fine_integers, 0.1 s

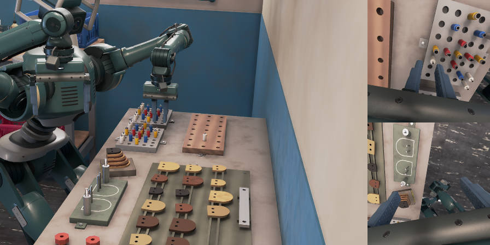R 397 -398 247, 0 0 -100, -71 -71 0, 110. L 385 93 80, -1 0 -100, -92 -38 1, 24. Base. Camera 1211 -1290 640, -44 83 -33, 88 48 4
39701,-39816,24710,29025,-11980,16,11000,38459,9250,8046,26091,-17451,-112,2400,0,0,0

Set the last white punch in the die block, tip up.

39715,-39818,24703,29026,-11980,13,11000,41503,10220,8796,26091,-17447,-135,2400,-15,6,1
